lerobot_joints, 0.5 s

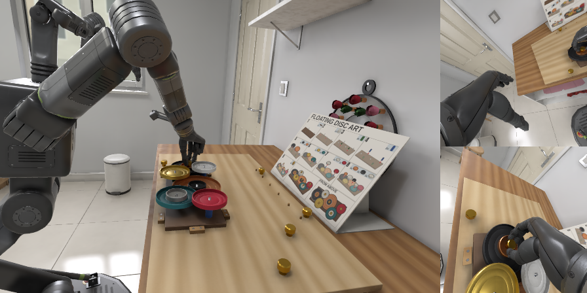R joints 145 32 -146 122 83 -21 49, 453 -105 72, -1 0 -100, 77 64 0, 18, tips 14 31 124, 24 64 125, 6 63 125, -10 43 56, -22 41 51. L joints 149 65 -74 124 -66 110 -115, 281 249 347, 0 0 -100, -100 0 0, 96, tips 15 12 123, 21 -106 124, 4 -106 125, -13 -107 122, -28 -104 102. Torso joints 217. Base. Camera 158 -883 372, 46 84 -27, 89 -46 7
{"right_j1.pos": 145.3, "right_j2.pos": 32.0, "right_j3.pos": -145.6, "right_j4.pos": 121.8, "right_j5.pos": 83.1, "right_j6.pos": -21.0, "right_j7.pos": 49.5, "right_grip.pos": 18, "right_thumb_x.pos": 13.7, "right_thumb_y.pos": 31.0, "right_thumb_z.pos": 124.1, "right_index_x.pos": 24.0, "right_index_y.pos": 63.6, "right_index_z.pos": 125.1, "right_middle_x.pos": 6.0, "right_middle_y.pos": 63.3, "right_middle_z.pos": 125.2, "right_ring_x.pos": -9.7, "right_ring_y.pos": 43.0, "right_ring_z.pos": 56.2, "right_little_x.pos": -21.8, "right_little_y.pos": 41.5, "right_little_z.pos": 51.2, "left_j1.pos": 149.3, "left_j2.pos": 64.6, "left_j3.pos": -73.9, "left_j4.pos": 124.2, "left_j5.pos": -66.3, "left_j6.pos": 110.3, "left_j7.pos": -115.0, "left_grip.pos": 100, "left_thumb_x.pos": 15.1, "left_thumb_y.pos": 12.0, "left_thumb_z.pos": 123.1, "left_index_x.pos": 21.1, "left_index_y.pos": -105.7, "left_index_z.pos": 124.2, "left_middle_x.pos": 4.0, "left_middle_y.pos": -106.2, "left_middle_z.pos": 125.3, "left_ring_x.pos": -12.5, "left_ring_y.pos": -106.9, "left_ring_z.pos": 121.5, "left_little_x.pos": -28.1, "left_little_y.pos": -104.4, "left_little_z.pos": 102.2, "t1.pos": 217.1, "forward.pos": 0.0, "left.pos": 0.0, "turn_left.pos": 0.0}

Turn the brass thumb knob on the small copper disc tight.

{"right_j1.pos": 133.9, "right_j2.pos": 33.0, "right_j3.pos": -126.8, "right_j4.pos": 125.9, "right_j5.pos": 66.5, "right_j6.pos": -57.8, "right_j7.pos": 94.5, "right_grip.pos": 2, "right_thumb_x.pos": 19.8, "right_thumb_y.pos": 62.9, "right_thumb_z.pos": 110.1, "right_index_x.pos": 21.1, "right_index_y.pos": 46.7, "right_index_z.pos": 119.1, "right_middle_x.pos": 5.8, "right_middle_y.pos": 47.4, "right_middle_z.pos": 118.2, "right_ring_x.pos": -9.9, "right_ring_y.pos": 42.4, "right_ring_z.pos": 55.8, "right_little_x.pos": -21.4, "right_little_y.pos": 41.5, "right_little_z.pos": 51.2, "left_j1.pos": 149.2, "left_j2.pos": 64.7, "left_j3.pos": -73.9, "left_j4.pos": 124.3, "left_j5.pos": -66.4, "left_j6.pos": 110.2, "left_j7.pos": -115.0, "left_grip.pos": 100, "left_thumb_x.pos": 15.1, "left_thumb_y.pos": 12.0, "left_thumb_z.pos": 123.1, "left_index_x.pos": 21.1, "left_index_y.pos": -105.7, "left_index_z.pos": 124.2, "left_middle_x.pos": 4.0, "left_middle_y.pos": -106.2, "left_middle_z.pos": 125.3, "left_ring_x.pos": -12.5, "left_ring_y.pos": -106.9, "left_ring_z.pos": 121.5, "left_little_x.pos": -28.1, "left_little_y.pos": -104.4, "left_little_z.pos": 102.2, "t1.pos": 217.8, "forward.pos": 0.0, "left.pos": 0.0, "turn_left.pos": 0.0}
